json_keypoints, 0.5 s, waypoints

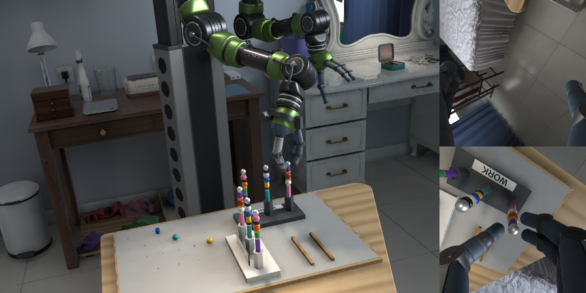R 628 -189 169, -1 1 -100, -23 97 1, 19, tips 0 -19 146, 12 18 147, -12 17 147. L 438 225 246, 65 0 -76, -75 6 -65, 126, tips 0 75 145, 12 -74 147, -12 -74 147. Base. Camera 1452 -957 670, -77 52 -37, 59 81 -9
{"right": {"points": [628.7, -189.9, 289.2, 632.4, -208.1, 169.0, 623.2, -170.0, 169.4], "thumb": [0.0, -18.8, 145.6], "index": [11.5, 17.5, 146.7], "middle": [-11.5, 17.5, 146.6]}, "left": {"points": [359.3, 225.1, 336.6, 382.8, 228.7, 198.2, 493.0, 220.6, 293.7], "thumb": [0.0, 75.2, 145.4], "index": [11.5, -74.1, 146.5], "middle": [-11.5, -74.1, 146.5]}, "base": [0.0, 0.0, 0.000]}

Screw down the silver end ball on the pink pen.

{"right": {"points": [629.0, -188.2, 290.2, 648.1, -191.9, 170.2, 609.6, -184.7, 170.2], "thumb": [0.0, -18.8, 145.9], "index": [11.5, 18.0, 146.8], "middle": [-11.5, 17.6, 146.7]}, "left": {"points": [359.4, 224.9, 336.7, 382.8, 228.5, 198.2, 493.1, 220.4, 293.7]}, "base": [-0.1, 0.0, 0.000]}
